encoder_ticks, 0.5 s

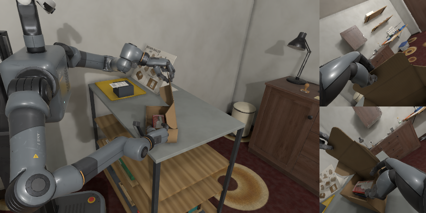R joints 3 61 -37 124 44 -3 84, 508 -92 910, 7 96 -26, 100 -7 0, 27, tips 17 17 124, 26 77 125, 6 44 75, -13 40 67. L joints 54 48 -50 127 16 -80 68, 587 27 1098, 48 -9 -87, -86 16 -49, 0, tips 17 -39 123, 24 -54 124, 6 -54 124, -13 -42 57. Torso joints 620. Base. Camera 307 -894 1447, 23 86 -46, 97 -23 5
2077,2744,1627,3454,2554,2010,2998,27,17,17,124,26,77,125,6,44,75,-13,40,67,2663,2591,1483,3496,2229,1135,2819,0,17,-39,123,24,-54,124,6,-54,124,-13,-42,57,620,0,0,2048

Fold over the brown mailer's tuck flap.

2080,2741,1619,3442,2550,2010,2989,32,2,11,122,27,76,124,6,44,74,-13,40,67,2533,2617,1398,3515,1858,1259,2951,0,19,-53,118,23,-46,121,6,-48,120,-13,-41,58,619,0,0,2048
